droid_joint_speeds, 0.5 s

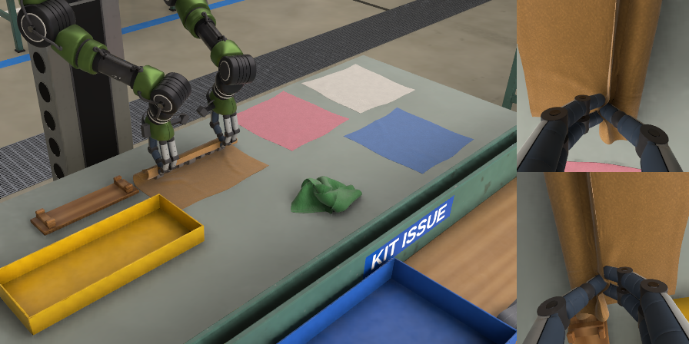R joints -23 1 74 15 -108 26, 365 -74 846, 7 0 -100, 100 -4 7, 0, tips 0 -5 145, 12 7 146, -12 6 147. L joints -15 0 76 8 -110 13, 374 129 846, 7 0 -100, -100 4 -7, 0, tips 0 5 145, 12 -6 147, -12 -5 147. Torso joints 830. Base. Camera 1490 -889 1724, -58 60 -54, 71 70 2

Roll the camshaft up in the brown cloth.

[0.01, 0.01, -0.01, 0.00, 0.00, -0.01, 1.00, 0.000, -0.009, 0.008, 0.000, 0.008, 0.004, 0.000, 0.008, 0.004, 0.00, 0.01, -0.01, 0.00, 0.00, 0.00, 1.00, 0.000, 0.010, 0.010, 0.000, -0.008, 0.005, 0.000, -0.010, 0.006, 0.000, 0.000, 0.000, 0.000]
